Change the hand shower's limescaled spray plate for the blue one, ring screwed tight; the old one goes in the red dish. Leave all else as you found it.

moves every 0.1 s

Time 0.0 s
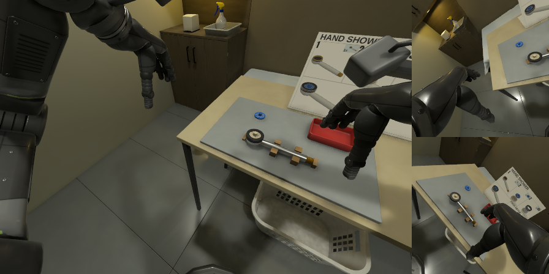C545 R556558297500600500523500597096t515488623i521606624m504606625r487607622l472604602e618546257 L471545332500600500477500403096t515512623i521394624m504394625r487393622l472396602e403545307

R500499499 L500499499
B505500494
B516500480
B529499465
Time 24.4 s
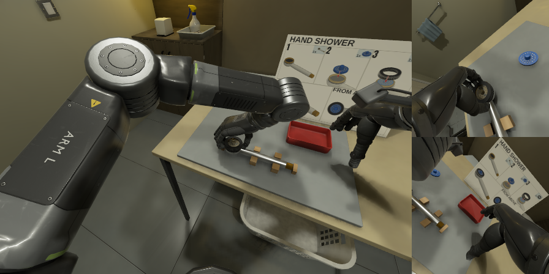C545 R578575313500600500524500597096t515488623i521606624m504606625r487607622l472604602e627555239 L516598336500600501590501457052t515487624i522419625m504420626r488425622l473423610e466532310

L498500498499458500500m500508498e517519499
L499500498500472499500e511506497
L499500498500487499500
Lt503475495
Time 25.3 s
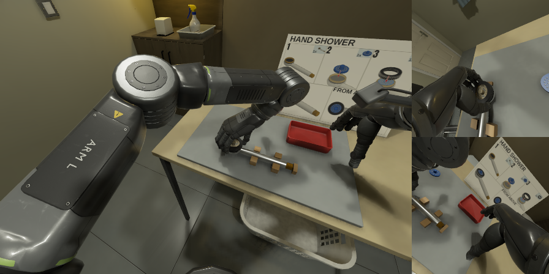C545 R578575313500600500523500597096t515488623i521606624m504606625r487607622l472604602e627554239 L516598336499600500600501509052t516487624i522419625m504420625r488425622l473423610e472537310

L498500499t500501500i500499500m500499500r500499500l500499500
Lt500501500i500499500m500498500r500498500l500498500
L499500499500506500500t500501500i500498500m500498500r500497500l500497500
L499499499500516500500t500502500i500497500m500497500r500496500l500496500e494503503
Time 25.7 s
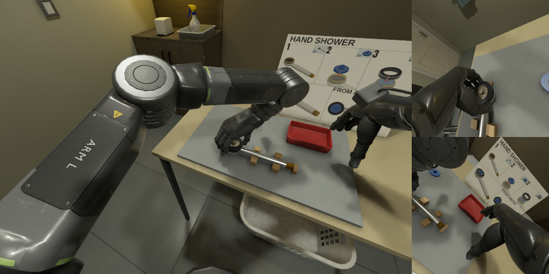C545 R578575313500600500523500597096t515488623i521606624m504606625r487607622l472604602e627554239 L516598336499600500600501506057t516489624i522417625m504418625r488424622l473421610e471536310

L499498499500529499500t499508500i500493500m500493500r500489500l500492500
L499499499500543499500t499506500i499495500m500495500r500489500l500493500e482477499
L499498499501553500500t499504500i499498500l500495500
L498498499500557500500t499500500e471473499
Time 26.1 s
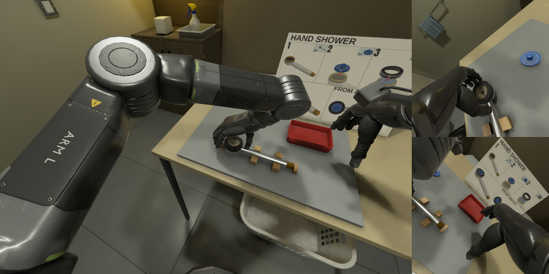C546 R578575313500600500523500597096t515488623i521606624m504606625r487607622l472604602e627554239 L516598335500600500587500451069t516496624i521411625m504412625r488412622l472412610e464529310

L498498499500556500500l500497499
L498498500500557500500
L499500499500557500500e453496504
L499499500500556499500e450499502
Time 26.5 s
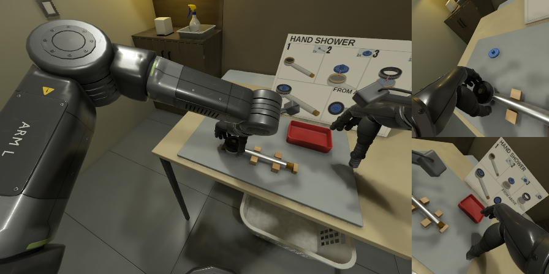C545 R578575313500600500523500597096t515488623i521606624m504606625r487607622l472604602e627554239 L516598336499600500525500403068t515495624i521412625m504412625r488412622l473411609e447525311

L499499499500556499500
L499498499499557499500e448509499
L499498500499555499500
L498498500500548499500e466508496
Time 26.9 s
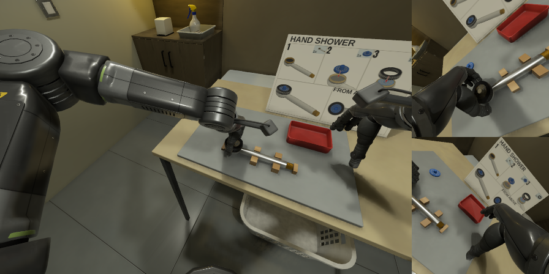C545 R578575313500600500523500597096t515488623i521606624m504606625r487607622l472604602e628555239 L516598336499600500447499415068t515495624i521412625m504412625r488412622l473411609e427527311

Re500498500 L499499500500544499500e477504496
L500498501500540499500
L499500501499537499500e489518503
L499498501499535499500
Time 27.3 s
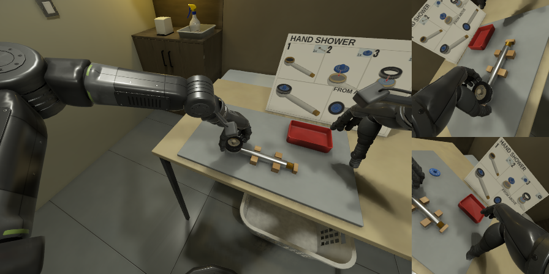C545 R578575313500600500524500597096t515488623i521606624m504606625r487607622l472604602e628554239 L516598335499600500409499459068t515495624i521412625m504412625r488412622l473411609e420531310

L498499501500537499500
L499500500500540499500
L499499500500542500500
L500499499500547500500e525526510
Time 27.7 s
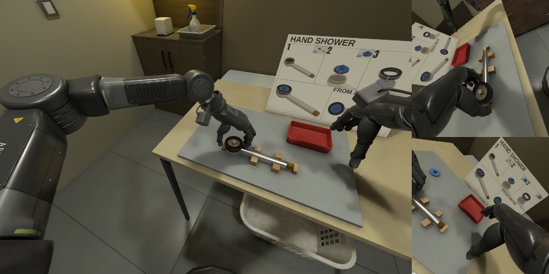C545 R578576313500600500523500597096t515488623i521606624m504606625r487607622l472604602e628554239 L516598336499600500401499512068t515495624i521412625m504412625r488412622l473411609e421544314

L500499499500554500500
L500499499500557499500e550515509
L499500499500558499500
L499499499500557500500
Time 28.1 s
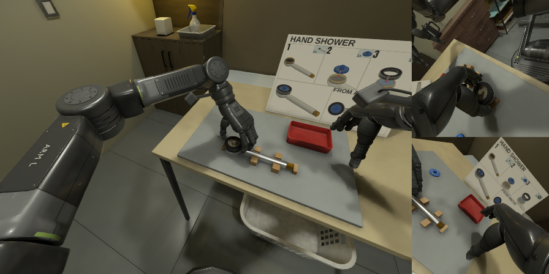C545 R578576313500600500523500597096t515488623i521606624m504606625r487607622l472604602e628554239 L516598336500600500438501579068t515495624i521412625m504412625r488412622l473411609e439551317

L499500499501556501500e564500497
L500499499501548501500
L499499499501537501500
L498499500501521501500
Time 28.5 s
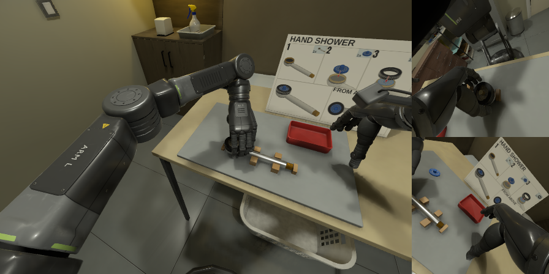C545 R578576313500600500524500597096t515488623i521606624m504606625r487607622l472604602e627554239 L516598335501600499501501600068t515495624i521412625m504412625r488412622l473411609e459551316

L498499500501508501500
hold
hold
Lt500499500i500502500m500502500r500501500l500499500
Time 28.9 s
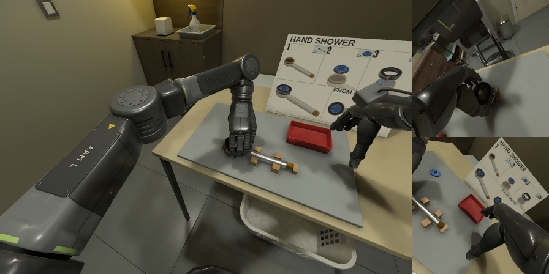C545 R578575313500600500523500597096t515488623i521606624m504606625r487607622l472604602e627554239 L516598336500600499508501600068t515495624i521412625m504412625r488412622l473411609e462551315

L499499500t500493500i500508500m500507500r500507500l500505500
Lt500488500i500512500m500511500r500511500l500510500
L499499499500498500500i500505500m500505500r500506500
L499499499500488500500t500501500i501500500m500505500r500505500l499503499
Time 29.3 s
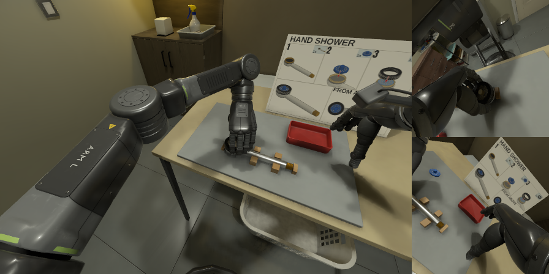C545 R578576313500600500523500597096t515488623i521606624m504606625r487607622l472604602e627554239 L516598336500600500508500600055t515489625i521419625m504420625r488420622l473419610e462551315

L498499499500476500500t501489499i500506499m501502499r500504500l499502500e477499505
L498499499501462500500t502475496i499514498m501506498
L498499499501450500500t504463491i499520497m500509498
L498498499500443500500e439499502
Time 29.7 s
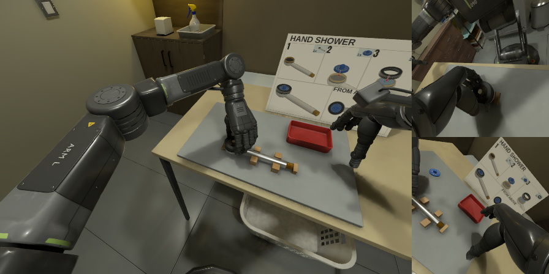C546 R578575313500600500523500597096t515488623i521606624m504606625r487607622l472604602e627554239 L516598336499600501459499591052t514487624i521419625m504420625r488424622l472422609e447551317

L498498499500442499500t504464491i499522496m500512498r500503500l501503500
L499498499500443499500t504467492e446488493
L499499499500443499500t503470493i499521496
L500498498500448499500t503473495i499518498m501510498e466471489
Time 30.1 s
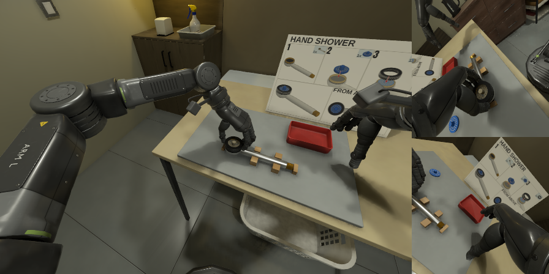C545 R578576313500600500523500597096t515488623i521606624m504606625r487607622l472604602e628554239 L516598336499600500406499533052t515486624i521419625m503420625r488427622l473425609e425547315

L500499498500454499500t502476496i500516498m501509498
L500499499500458500500t502480497i500513499m501507499e492460489
L499499499500462500500t501482498i500512499
L499499499501464500500
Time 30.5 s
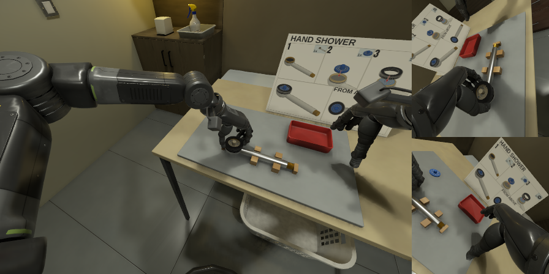C545 R578575313500600500523500597096t515488623i521606624m504606625r487607622l472604602e628554239 L516598336500600500404499473053t515487624i522419625m504420625r488427622l473425609e420531310

L499499499500465500500t502480497i499513498e512470492
L499499499500463500500t502478496i499514498e511490499
L500499499500461500500t503477496m500508498e511510507
L500499500500458500500t503476496i499515498e515517511
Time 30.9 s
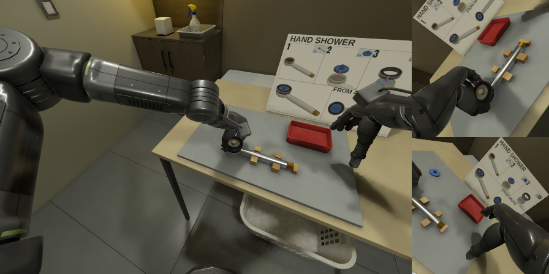C545 R578576313500600500523500597096t515488623i521606624m504606625r487607622l472604602e628554239 L516598336500600500429500429052t515488624i521420625m504421625r488427622l473425609e424526310

L500499500500452500500t503474495i499516498
L500499499500446500500
L500499499500443501500e551492502
L500499500500442501500
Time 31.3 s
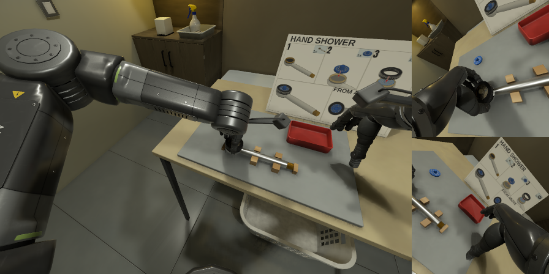C545 R578575313500600500524500597096t515488623i521606624m504606625r487607622l472604602e628554239 L516598336500600500484500401052t515487624i521420625m504421625r488427622l473425609e438526312

L500498500500442501500e554500499
L499499499500443501500e552501496
L499499498499442501500e548503493
L499498498499441500500
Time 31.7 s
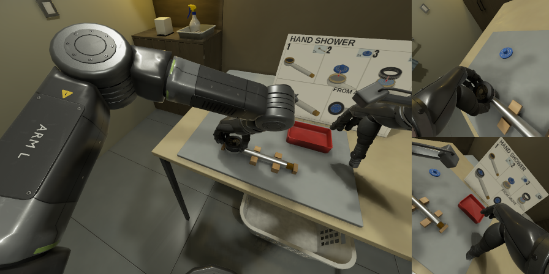C545 R578575313500600500523500597096t515488623i521606624m504606625r487607622l472604602e627554239 L516597336500600501569500428052t515487624i521420625m504421625r488427622l473425609e459526310

L499498498499442500500e534526500
L499499498499445500500e526532502
L498500498499455500500t503476496e520520499
L498499499499468500500e516506496
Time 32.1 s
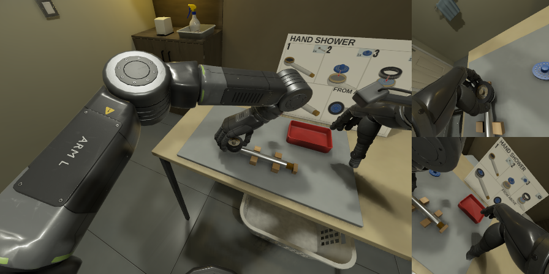C545 R578575313500600500523500597096t515488623i521606624m504606625r487607622l472604602e627554239 L516597336500600500600500494052t515487624i521419626m504421625r488427622l473425609e470535310

L499495499500483500500
L499492499
L499488499e504490496
L498486499e503487495
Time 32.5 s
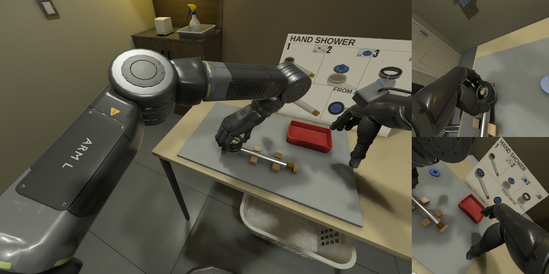C545 R578575313500600500523500597096t515488623i521606624m504606625r487607622l472604602e627554239 L516595336500600500600500509052t516487624i521419626m504421625r488427622l473425609e472533309

L499487499t500476496e505490496
L499490499e502494497
L499495499e502497498
L499496499500500500500
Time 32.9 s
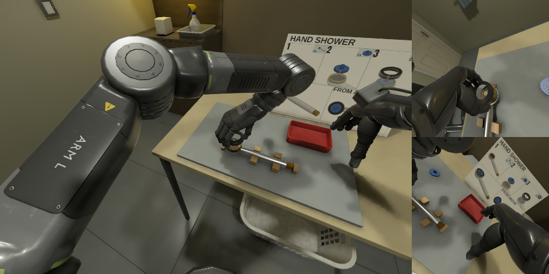C545 R578575313500600500524500597096t515488623i521606624m504606625r487607622l472604602e627554239 L516591336500600500600500509052t516487624i521419626m504421625r488427622l473425609e472530307

hold
hold
hold
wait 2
R493499501500496500500t500503501i500497501m500497500r500497500l500498501 L482496502
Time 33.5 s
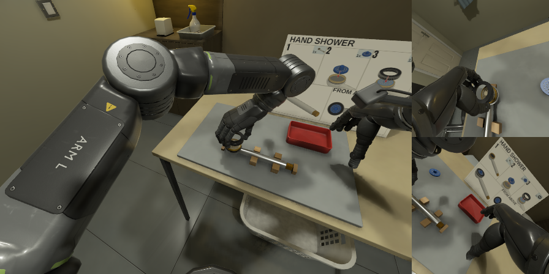C545 R578576313500600500523500597096t515488623i521606624m504606625r487607622l472604602e627554239 L516591336500600500600500509052t515487624i521419626m504421625r488427622l473425609e472530307

R486500504500491500500t500508501i500492501m500491500r500491500l500494503 L465493505e469486506
R477501507500489500500t500512501i500489501m500488500r500488500l500492504e495505513 L452491507e461475502
R472502508500489500500t500512500i500488500m500488500r500488500 L448490506e459474499
R467504510500489500500t500511500i500489500m500488500r500488500l501496502 L446490506
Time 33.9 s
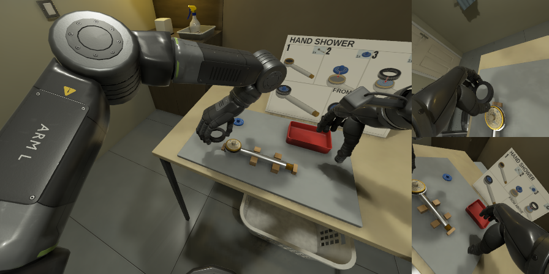C545 R570577316500600499510501600079t515500624i521594626m504594625r488595622l472597606e625555244 L499588338500600500600500509052t515487624i521419626m504421625r488427622l473425609e457522309

R464503513501489500500t500512500i500489500m500488500r500488500l501493503 L448489507
R461504514500488500500t500514500i500488500m500488500r500488500l500488503 L448490507e461482493
R461505513500489500500t500513500i500489500m500488500r500488500l500491502 L450491506e466481490
R460504513501489500500t500511500i500488500m500488500r500488500l500490500 L457491505
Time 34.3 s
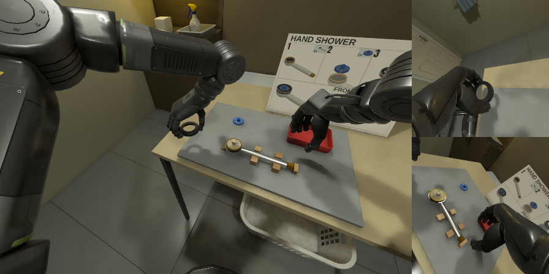C546 R557578320500600499495501600053t515513624i521581626m504581625r488581622l472587609e619556255 L481585341500600500600500509052t515487624i521419626m504421625r488427622l473425609e440514306

R460504513501489500500t500509500i500493500m500490500r500495500l500489500 L465493504
R460505514500489500500t500502500i500494500m500495500r500495500l500489500 L480496502
R460506514500489500500t500502500i500496500m500497500r500497500l500495500
R461507513500489500500i500498500m500499500l500496500e477501524 L500498499
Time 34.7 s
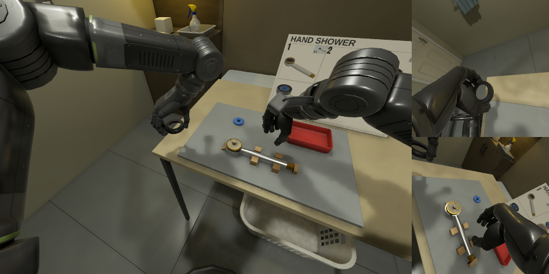C545 R539581327500600499478501598034t515521624i521570626m504570625r488572622l472574609e610557267 L470583342500600500600500509052t515487624i521419626m504421625r488427622l473425609e432513305

R462508513501489500500t501510498i500495499m500497499
R463509512501489500500t500501500i500499500m500499500r500499500
R465511511501489501500t500506499i500496499m500498499
R471514509500489501500t499497501i500502501m500501501
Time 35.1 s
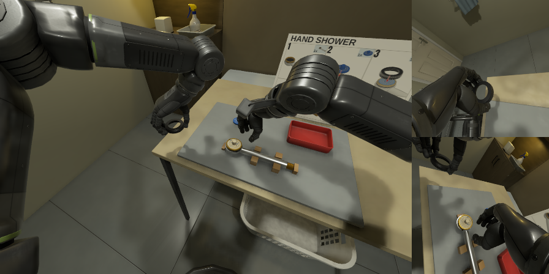C546 R526584332501600500465500593027t515526624i521568625m504568625r488570622l472572609e600559275 L470583342500600500600500509052t515487624i521419626m504421625r488427622l473425609e432513304

R478515507500489500500i500502500m500501500
R485512505501489500500 L500499499
R490509503501490501500t500499500
R495504501500493501500
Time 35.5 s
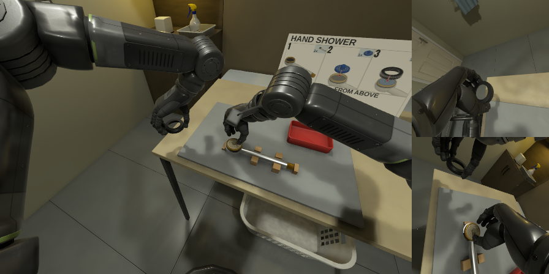C546 R517591335500600500449500586030t515524624i521569625m504569625r488570622l472572609e596563278 L470583342500600500600500509052t515487624i521419626m504421625r488427622l473425609e432513304

hold
hold
hold
R500499499
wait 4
R501499498 L501499499
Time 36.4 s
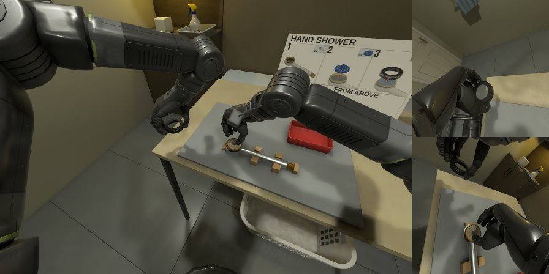C546 R516591335500600500446500584030t515524624i521569625m504569625r488570622l472572609e596563278 L469583342500600500600500509052t515487624i521419626m504421625r488427622l473425609e432513304

hold
hold
hold
R501504499t500503500i500498500m500498500r500497500l500497500
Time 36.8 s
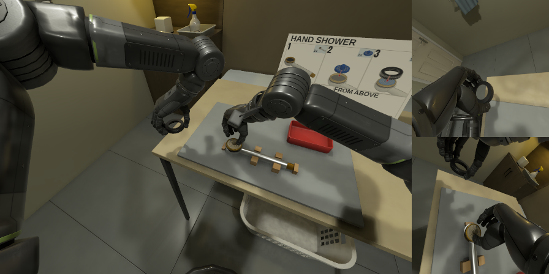C546 R516591335500600500446500584030t515525624i521569625m504569625r488570622l472572609e596563278 L470583342500600500600500509052t515487624i521419626m504421625r488427622l473425609e433513305

R502510499t500505500i500496500m500496500r500495500l500495500
R502511499i500496500m500496500r500495500l500495500
R501507499t500504500i500496500m500496500r500495500l500494500
R501503499t500504500i500496500m500496500r500495500l500494500
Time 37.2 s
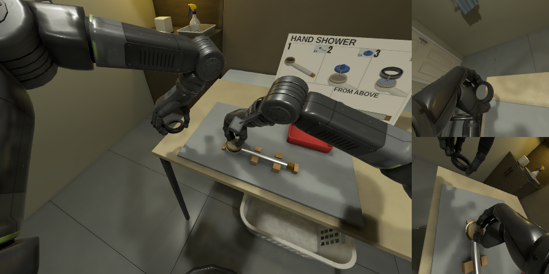C546 R517595335500600500446500584020t515530624i521564625m504564625r488563622l472565609e597565277 L470583342500600500600500509052t515487624i521419626m504421625r488427622l473425609e433513304

R500501499t500504500i500496500m500496500r500495500l500494500 Lt500476496m501508499
Rt500504500i500495500m500496500r500495500l500494500
Rt500504500i500495500m500495500r500495500l500494500
Rt500504500i500495500m500495500r500495500l501494500
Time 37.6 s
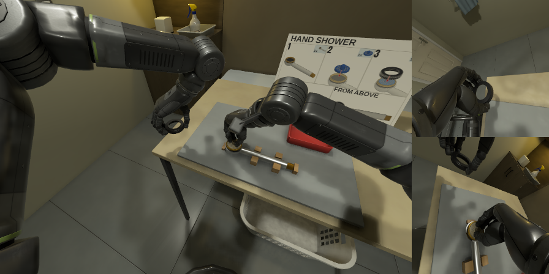C546 R517595335500600500446500584009t515534624i521559625m504559625r488557622l472557610e597566277 L470583342500600500600500509052t514487624i521419626m504420626r488427622l473425609e433513305

Rt500504500i500495500m500495500r500495500l501495500
Rt500500499i500499500m500495500r500495500
Rm500495500
R500496499t500504499i500497499m500500499r500497500l500499500
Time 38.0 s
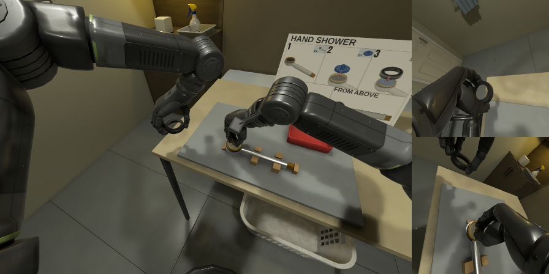C546 R517595335500600500446500584007t515534624i521557626m504555626r488552622l473553610e597566277 L470583342500600500600500509052t514487624i521419626m504420626r488427622l473425609e433513305

R500492499t501510498i500495499m500501499 Lt502477496i499515497
R500486499t501513497i500494498m500500499
R500484499t501510497m500498499e499488502
R500487499i499493498m500497499
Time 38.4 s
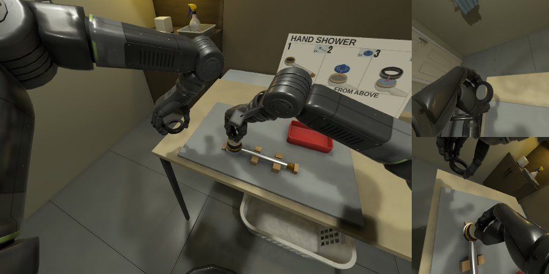C546 R517590335500600500446500584004t515537624i522557626m504556625r488550622l473553610e597563277 L470583342500600500600500509052t514487624i521419625m504420626r488427622l473425609e433513304

Ri499493498
hold
hold
R517498502500504500500 Lt503477496i499515498
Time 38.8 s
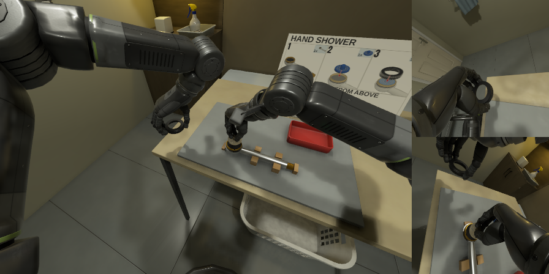C546 R517590335500600500447500585004t515537624i521557626m504556625r488550622l473553610e597562277 L470583342500600500600500509052t514487624i521419625m504420626r488427622l473425609e433513304

R535496506500508500500
R548495508500510500500t501509497m500497498
R552496508500510500500i499492497
R553496508500510500500t501510497
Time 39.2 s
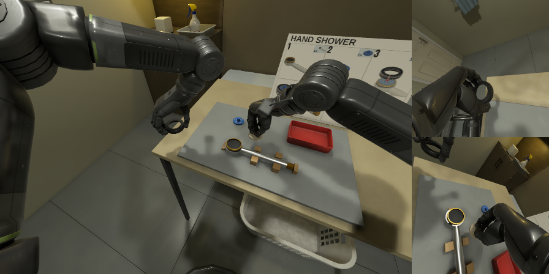C546 R537589339500600500459500591004t515537624i521557626m503555625r488550622l473553610e605562271 L470583342500600500600500509052t516487624i521419625m504421626r488427622l473425609e432513305

R553496508500511499500m501497499
R551496508500510499500e518496481
R552496509500510500500t501511497e517496481 L500499499
R552497509500510500500e515497483
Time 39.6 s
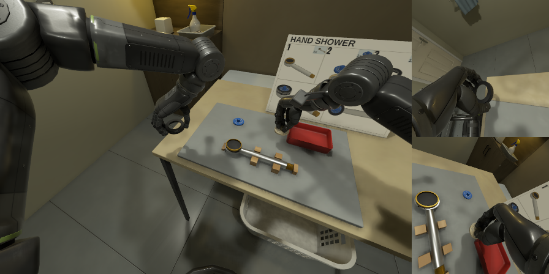C545 R558588343499600500473500596004t515537624i521557626m504556625r488550622l473553610e613561263 L470583342500600500600500509052t516487624i521419625m504421626r488427622l473425609e433513305

R552499509500510499500
R549502508501510499500
R544505507501510500500t502512496i500492497
R533510505500510500500
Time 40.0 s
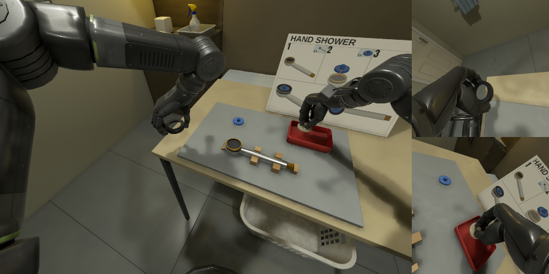C546 R578589346500600500487500599004t515537624i521556626m504556625r488550622l473553610e618562256 L470583342500600500600500509052t516487624i521419625m504421626r488427622l473425609e432513305

R522512503500509500500m500496498
R510508501500506499500
hold
hold
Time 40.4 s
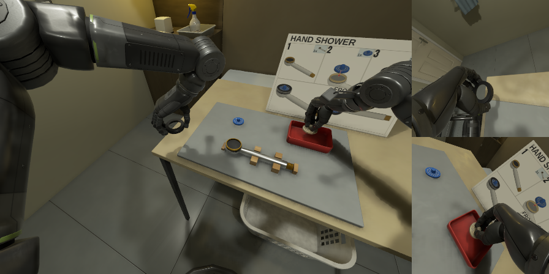C546 R582592347500600500494500600004t515537624i522556626m504556625r488550622l473553610e619563255 L470583342500600500600500509052t516487624i521419625m504421626r488427622l473425609e432513305

hold
hold
R498499500
hold
hold
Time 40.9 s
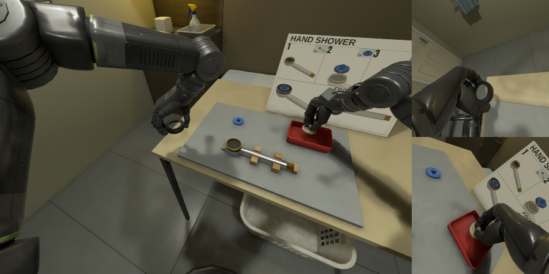C546 R582593347500600500494500600004t515537624i522556626m504556625r488550622l473553610e619563255 L470583342500600500600500509052t516487624i521419625m504421626r488427622l473425609e432513305

hold
R498507499
R498515498
R499518498
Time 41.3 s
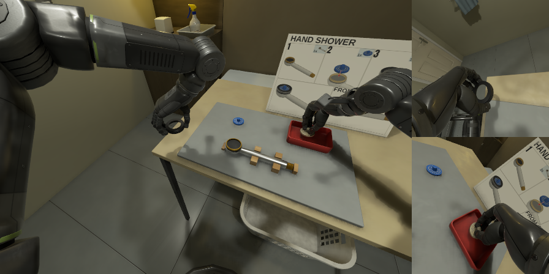C546 R581596347500600500494500600004t515537624i522556626m504556625r488550622l473553610e619564255 L470583342500600500600500509052t516487624i521419625m504421626r488427622l473425609e432513305

R499514499
R499510499
R499506499i498491497
hold
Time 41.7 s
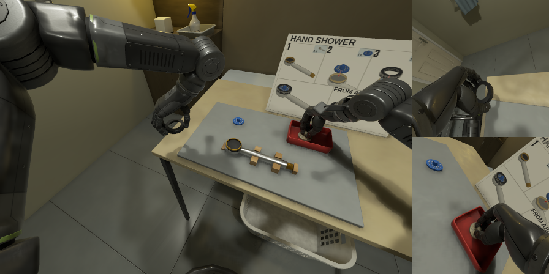C546 R581601347500600500494500600004t515537624i521556626m504556625r488550622l473553610e619567254 L470583342500600500600500509052t516487624i521419625m504421626r488427622l473425609e432513305

hold
hold
hold
Rt502509497i500493497m500497499
Rt501503499i500498499m500499500
